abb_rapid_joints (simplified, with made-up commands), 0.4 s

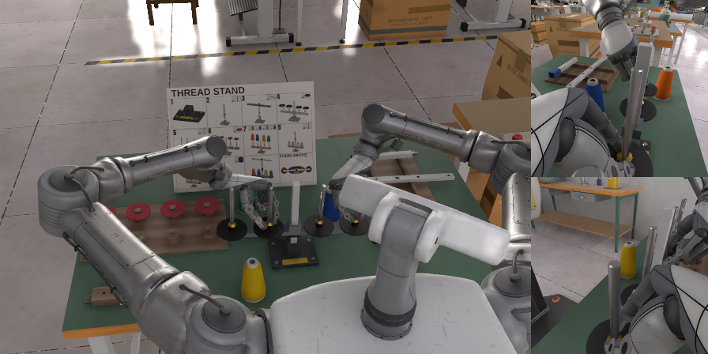R joints 76 48 -66 87 133 -86 -37, 551 -111 120, -51 -11 -86, -20 98 -1, 2, tips 16 36 133, 18 61 133, 7 47 76, -11 44 67. L joints 83 62 -84 102 141 -47 -14, 561 99 120, -53 -30 -80, -49 87 0, 4, tips 16 -36 133, 17 -64 135, 7 -47 72, -11 -44 63. Torso joints 560. Base. Camera -358 210 1028, 76 -9 -64, -12 -99 -1
T_ROB_R: MoveAbsJ [76.2,47.5,-65.9,87.4,133.0,-85.7,-37.5], v10, fine, tool0;
T_ROB_R: g_MoveTo 2.0;
T_ROB_R: Set_thumb [16.2,36.0,133.4];
T_ROB_R: Set_index [17.8,61.3,133.5];
T_ROB_R: Set_middle [7.0,47.0,75.7];
T_ROB_R: Set_ring [-10.8,44.1,67.3];
T_ROB_L: MoveAbsJ [83.0,61.8,-83.8,102.2,140.8,-46.5,-14.4], v10, fine, tool0;
T_ROB_L: g_MoveTo 4.0;
T_ROB_L: Set_thumb [16.2,-35.6,133.4];
T_ROB_L: Set_index [17.0,-64.2,135.0];
T_ROB_L: Set_middle [6.9,-47.4,72.0];
T_ROB_L: Set_ring [-10.7,-44.2,63.3];
Set_torso [559.6];
Set_base [0.0,0.0,0.0];

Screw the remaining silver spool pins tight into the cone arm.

T_ROB_R: MoveAbsJ [73.5,56.8,-67.2,98.6,131.0,-66.4,-22.3], v150, fine, tool0;
T_ROB_R: g_MoveTo 0.0;
T_ROB_R: Set_thumb [16.1,40.6,132.5];
T_ROB_R: Set_index [17.2,60.6,134.0];
T_ROB_R: Set_middle [6.9,47.0,75.7];
T_ROB_R: Set_ring [-10.8,44.0,67.7];
T_ROB_L: MoveAbsJ [81.3,51.8,-77.7,87.8,143.2,-69.8,-30.3], v150, fine, tool0;
T_ROB_L: g_MoveTo 0.0;
T_ROB_L: Set_thumb [19.4,-67.4,119.2];
T_ROB_L: Set_index [22.8,-32.8,119.1];
T_ROB_L: Set_middle [6.9,-47.9,68.1];
T_ROB_L: Set_ring [-10.7,-46.2,60.5];
Set_torso [560.7];
Set_base [0.1,0.1,0.0];
